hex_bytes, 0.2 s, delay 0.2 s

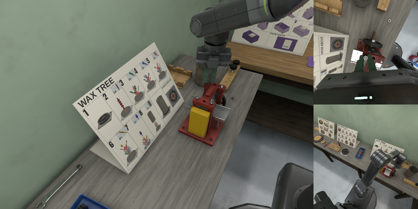R 175 444 588, 0 100 0, 98 0 -19, 12. Camera 626, -3 69 72, 100 5 0

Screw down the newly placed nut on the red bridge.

8008008007F67FAD9EF1C
